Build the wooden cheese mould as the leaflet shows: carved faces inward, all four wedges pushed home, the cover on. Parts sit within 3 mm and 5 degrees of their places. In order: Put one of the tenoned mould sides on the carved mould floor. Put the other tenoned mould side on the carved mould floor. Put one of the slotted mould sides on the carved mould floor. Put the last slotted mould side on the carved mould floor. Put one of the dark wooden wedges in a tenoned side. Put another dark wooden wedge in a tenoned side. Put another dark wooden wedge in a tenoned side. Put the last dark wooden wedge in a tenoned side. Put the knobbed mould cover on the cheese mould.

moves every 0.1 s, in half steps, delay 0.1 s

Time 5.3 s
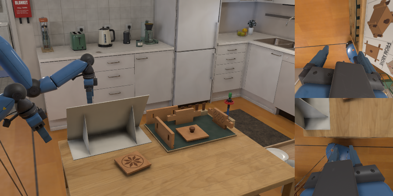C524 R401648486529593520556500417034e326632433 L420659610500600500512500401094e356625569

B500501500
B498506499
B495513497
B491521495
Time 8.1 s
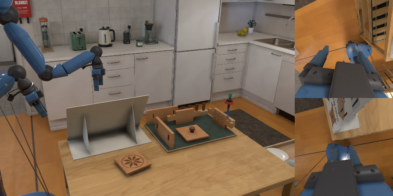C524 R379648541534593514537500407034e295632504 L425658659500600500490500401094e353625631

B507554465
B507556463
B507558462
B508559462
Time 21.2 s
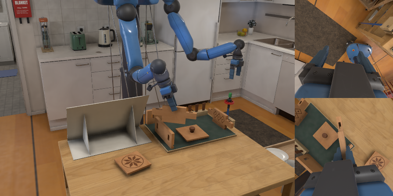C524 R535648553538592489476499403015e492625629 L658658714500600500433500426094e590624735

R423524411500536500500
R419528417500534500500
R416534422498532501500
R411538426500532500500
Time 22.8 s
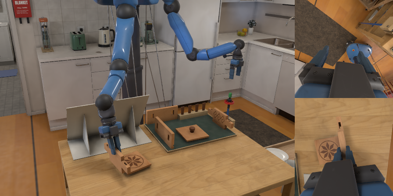C524 R469677501523592468417501444015e470606600 L658658714500600500433500426094e590624735

hold
hold
hold
R504496507
R505496509
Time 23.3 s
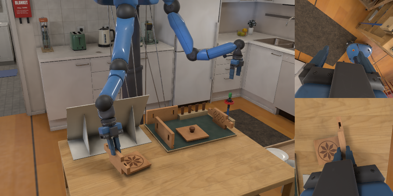C524 R469677501523592468417501444015e470606600 L658658714500600500433500426094e590624735

hold
hold
hold
R507510508
R509522510
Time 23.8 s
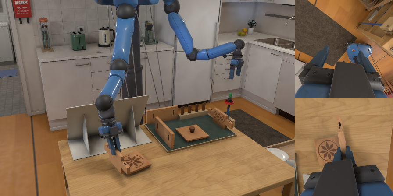C524 R468677501523592467417501444015e470606600 L658658714500600500433500426094e590624735

R509526510499500503500
R510524512
R512516513
R514504512
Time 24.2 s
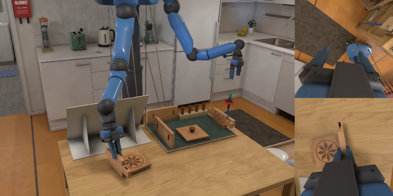C524 R470684502522592467417500444015e471606600 L658658714500600500433500426094e590624735

R515498514 L506506500
R515498514
R516498512
R516500510
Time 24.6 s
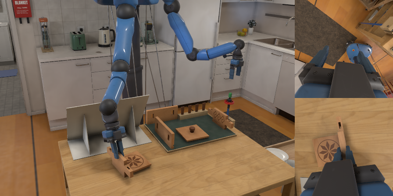C524 R472684504522592467417500444015e472608602 L658658714500600500433500426094e590624735

R511500509
hold
hold
hold
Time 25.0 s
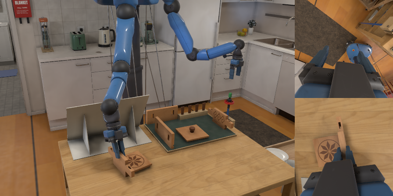C524 R473684505522592467417499444015e473609603 L658658714500600500433500426094e590624735

R506500506502500499514
hold
hold
hold
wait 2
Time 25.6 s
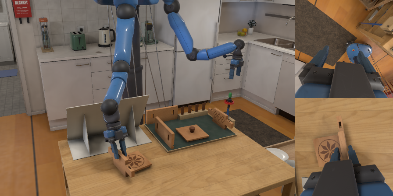C524 R473684505522592467417500444029e473609603 L658658714500600500433500426094e589624735

hold
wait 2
R503480503500498500505
R506464504
R511460507
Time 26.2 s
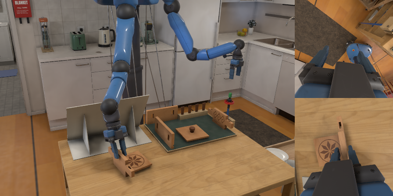C524 R473682505523592467417500444029e473609603 L658658714500600500433500426094e589624735

R521464512
R543472524502500499500
R567480537504500499500
R587486548504502499500
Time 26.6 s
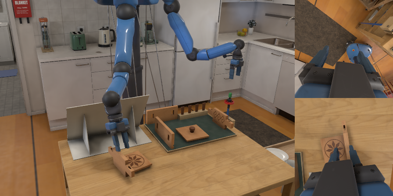C524 R477674507523592468417501444034e475613608 L658658714500600500433500426094e589624735

R600488556504502501500
R605490559503502503500
R607492558502504506500
R607496558500504506500
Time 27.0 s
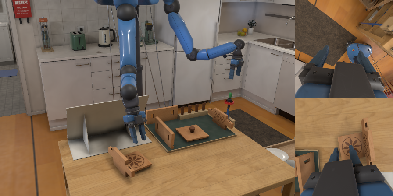C524 R497671519522593469416501445034e483620619 L658658714500600500433500426094e590624735

R606498556497504503500
R605500559496504501500
R605498559496504499500
R606500561498502494500
